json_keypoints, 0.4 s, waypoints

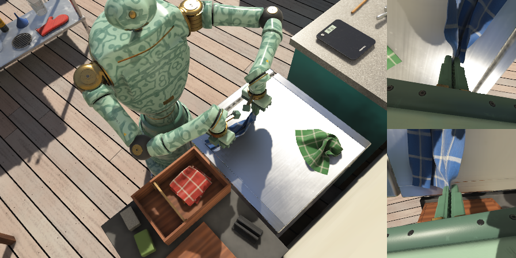R 506 18 111, 6 9 -99, 98 18 8, 3. L 485 217 112, 6 1 -100, -99 -11 -6, 3. Base. Camera 901 -306 1177, -43 23 -87, 62 77 -10
{"right": {"points": [498.9, 8.1, 230.6, 495.1, 16.4, 110.4, 517.3, 20.5, 112.1]}, "left": {"points": [477.3, 216.3, 232.0, 473.4, 215.8, 111.5, 495.8, 218.4, 112.9]}, "base": [0.0, 0.0, 0.000]}

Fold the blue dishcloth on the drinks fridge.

{"right": {"points": [469.9, 6.3, 278.3, 468.6, 12.9, 157.9, 492.9, 15.3, 160.3]}, "left": {"points": [459.7, 216.7, 278.0, 459.8, 216.7, 157.4, 482.9, 218.4, 159.7]}}
